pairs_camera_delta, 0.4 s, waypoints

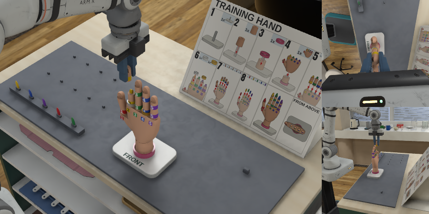R -79 -80 1211, -1 72 69, 63 -53 56, 17. Camera 1906, 0 -73 -68

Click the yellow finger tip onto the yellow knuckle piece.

position x=+7 y=+7 z=-9 rotation rx=+0.0 ry=+0.4 rz=-0.4 grip=-17
